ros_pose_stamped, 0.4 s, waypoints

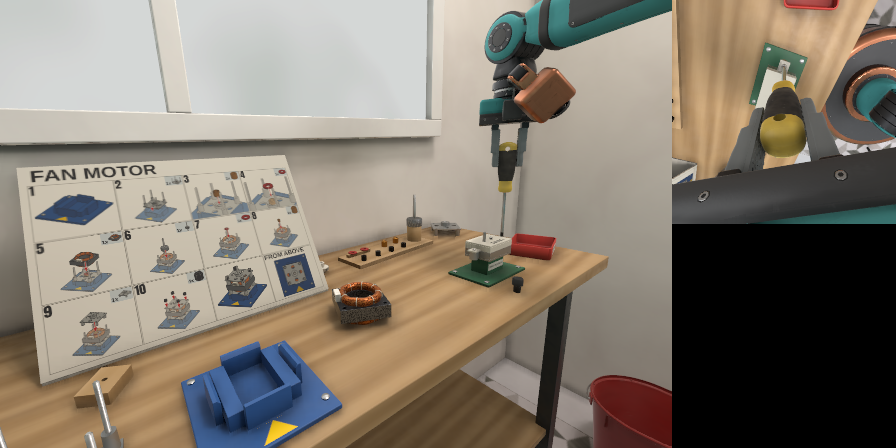R 516 6 231, 0 0 -100, -74 -68 0, 32. Camera 72 581 262, 90 -38 -22, -40 -91 -5
pose: {position: {x: 0.5161, y: 0.0057, z: 0.2306}, orientation: {x: 0.915, y: -0.403, z: 0.000, w: 0.000}}
gripper: {position: 0.0318}

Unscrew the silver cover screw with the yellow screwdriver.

pose: {position: {x: 0.5149, y: 0.0040, z: 0.2286}, orientation: {x: 0.995, y: -0.100, z: 0.000, w: 0.000}}
gripper: {position: 0.0224}
